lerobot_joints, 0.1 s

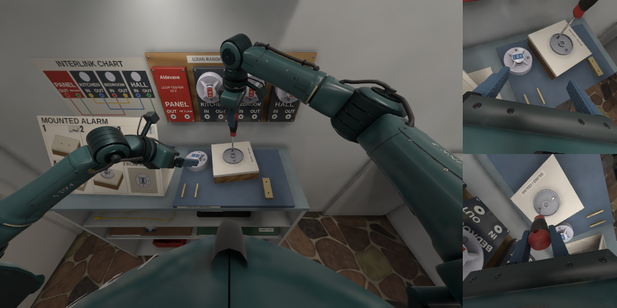R joints 90 7 -76 64 77 -97 -16, 571 -12 1058, 16 2 -99, -93 33 -14, 32. L joints 34 53 -36 129 -127 69 21, 463 155 994, 56 -42 -71, -59 -81 2, 105. Torso joints 420. Base. Head -1 45. Camera 110 -1 1350, 71 -1 -71, -1 -100 0
{"right_j1.pos": 89.7, "right_j2.pos": 7.4, "right_j3.pos": -75.5, "right_j4.pos": 64.5, "right_j5.pos": 76.5, "right_j6.pos": -96.7, "right_j7.pos": -15.6, "right_grip.pos": 29, "left_j1.pos": 33.8, "left_j2.pos": 52.5, "left_j3.pos": -36.0, "left_j4.pos": 128.5, "left_j5.pos": -127.0, "left_j6.pos": 68.8, "left_j7.pos": 20.6, "left_grip.pos": 95, "t1.pos": 420.1, "forward.pos": 0.0, "left.pos": 0.0, "turn_left.pos": 0.0, "pan.pos": -0.5, "tilt.pos": 45.0}

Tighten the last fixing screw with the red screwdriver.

{"right_j1.pos": 88.4, "right_j2.pos": 7.1, "right_j3.pos": -74.0, "right_j4.pos": 64.4, "right_j5.pos": 74.6, "right_j6.pos": -97.2, "right_j7.pos": 3.9, "right_grip.pos": 0, "left_j1.pos": 33.8, "left_j2.pos": 52.4, "left_j3.pos": -36.1, "left_j4.pos": 128.4, "left_j5.pos": -127.0, "left_j6.pos": 68.8, "left_j7.pos": 20.5, "left_grip.pos": 95, "t1.pos": 420.0, "forward.pos": -0.1, "left.pos": -0.1, "turn_left.pos": 0.0, "pan.pos": -0.5, "tilt.pos": 45.0}
